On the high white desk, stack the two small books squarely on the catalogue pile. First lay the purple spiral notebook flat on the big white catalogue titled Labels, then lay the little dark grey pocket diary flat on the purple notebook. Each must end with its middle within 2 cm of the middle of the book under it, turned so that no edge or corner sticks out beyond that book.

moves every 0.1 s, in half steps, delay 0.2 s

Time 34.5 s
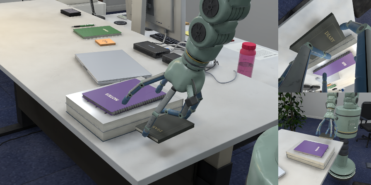C524 R514608468470590532440456567134t500520676i569478693m559581691r441581692l431478693e550488429

R451464581502502500500
R447474586
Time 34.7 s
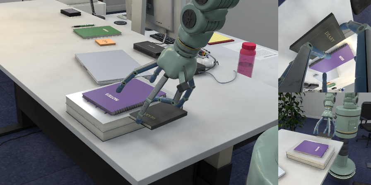C524 R509604476470590532439457567134t500520676i569478693m559581692r441581692l431478693e550487432

R445482586
R443490586
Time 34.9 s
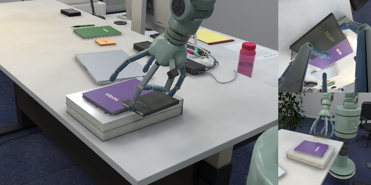C524 R504601485471590531440457567134t500520676i569478693m559581692r441581692l431478693e547488435

R445498584504502499500
R448508580
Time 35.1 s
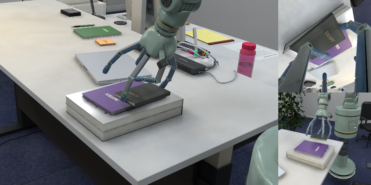C524 R498600494471590531440457567134t500520676i569478693m559581692r441581692l431478693e544492440

R455518569504502499500
R467526553
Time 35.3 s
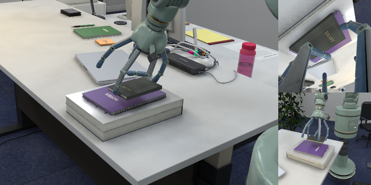C524 R493600502471591531440458568134t500520676i569478693m559581691r441581692l431478693e538497443

R477536535
R489536520
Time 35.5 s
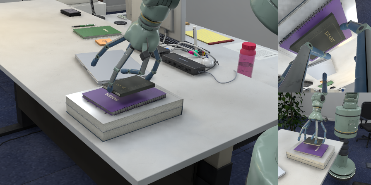C524 R489603508471591531440458568134t500520676i569478693m559581691r441581692l431478693e532503445

R495530507
R500518500
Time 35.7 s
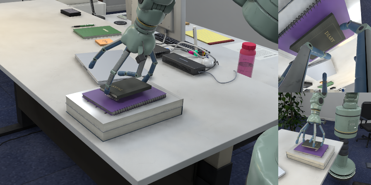C524 R488607511471590532440457568134t500520676i569478693m559581691r441581692l431478693e529507446

hold
hold
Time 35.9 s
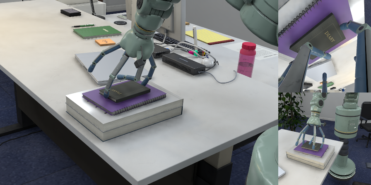C524 R488609511471590532440457568134t500520676i569478693m559581691r441581692l431478693e529509446

hold
hold
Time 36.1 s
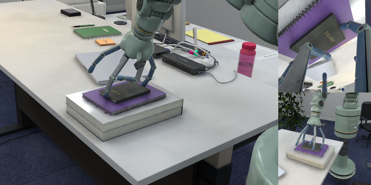C524 R488609511471590533440456567134t500520676i569478693m559581691r441581692l431478693e529508446

hold
Ri508497500l493498500
Ri510497499l492497500
Ri512496498l490497499
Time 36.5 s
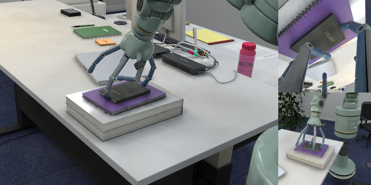C524 R488609511471590533440456567134t500520676i570477693m559581691r441581692l430477693e529508446

R500502500i505498499l497499499
Ri499500500l502501499
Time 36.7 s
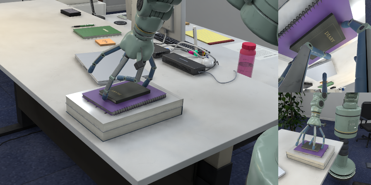C524 R488609511471590533440456567134t500520676i578475692m559581691r441581692l423475693e529508446

Rl504501500
Ri494502501l503501500
Ri492503501
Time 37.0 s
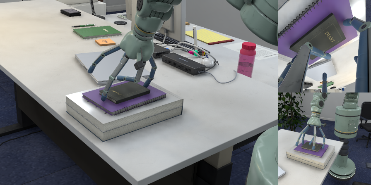C524 R488609511471590533440457567134t500520675i580474692m559581691r441581692l424475692e529509446

Ri491503501
hold
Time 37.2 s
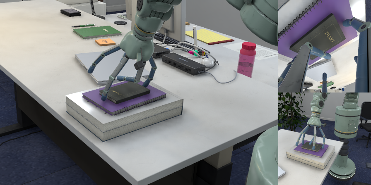C524 R488609511471590533440457568134t500520676i575476692m559581691r441581692l426476692e529509446

Ri501500500l499500500
Ri507498499
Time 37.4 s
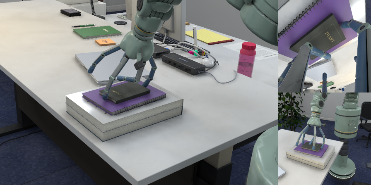C524 R488609511471590533440457568134t500520676i571477693m559581691r441581692l426476692e529509446

R500496500i512496498
R500476498i513496498
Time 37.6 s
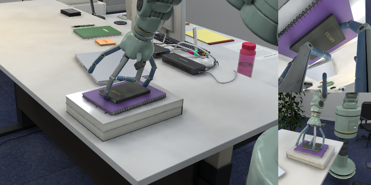C524 R488609511471590533440457567134t500520676i573476693m559581691r441581692l426476692e529509446

R503452494i504499499
R514436472i496501501
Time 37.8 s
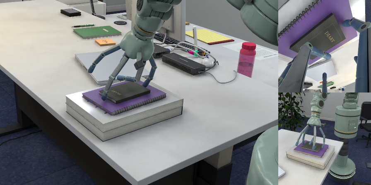C524 R488607511471590533440457567134t500520676i582473691m559581691r441581692l425476692e529507446

R527430450i494502501
R539434430l499500499
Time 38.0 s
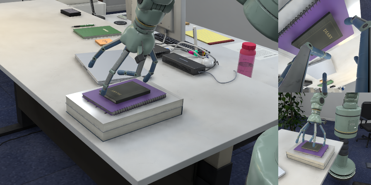C524 R489600508471590533440456567134t500520675i581474691m559581691r441581692l425476692e533501444

R544442421498500500500
R544450421
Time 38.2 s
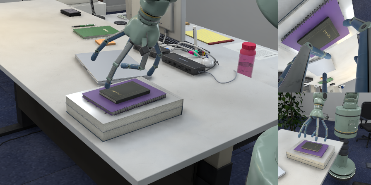C524 R493593501471589534441455567134t500520675i578475692m559581691r441581692l425476692e539491440

R541454428
R532462439
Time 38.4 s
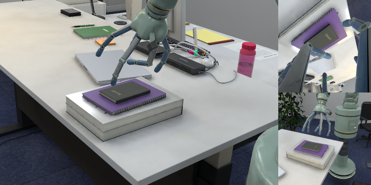C524 R498588492472589535441455567134t500520676i578475692m559581691r441581692l425476691e545483434

R524472452
R511484476
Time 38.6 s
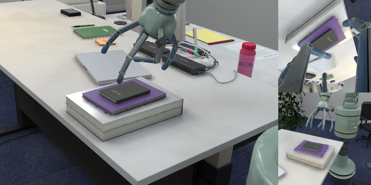C524 R502584485472589535441455567134t500520676i578475692m559581691r441581692l425476691e549478429

R503496494
hold
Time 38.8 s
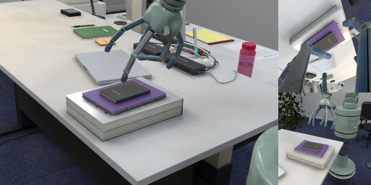C524 R503582482471590534441456567134t500520676i578475692m559581691r441581692l425476691e551475426

hold
hold
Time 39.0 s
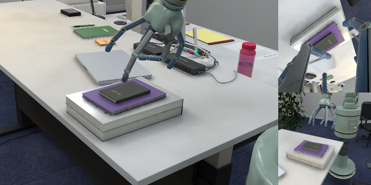C524 R503582482471590533441456567134t500520676i578475692m559581691r441581692l425476691e551475427

hold
hold
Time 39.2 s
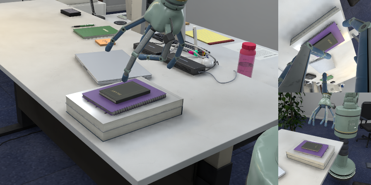C524 R503582482471590533441456567134t500520676i578475692m559581691r441581692l425476691e551476427

hold
hold
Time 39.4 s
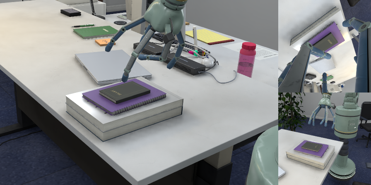C524 R503582482471590533441456567134t500520676i578475692m559581691r441581692l425476691e551476427

hold
hold
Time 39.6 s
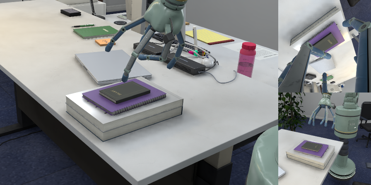C524 R503582482471590533441456568134t500520676i578475692m559581691r441581692l425476691e551476427

hold
hold
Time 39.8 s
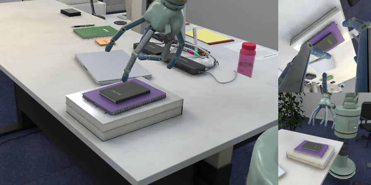C524 R503582482471590533441456568134t500520676i578475692m559581691r441581692l425476691e551476427

done
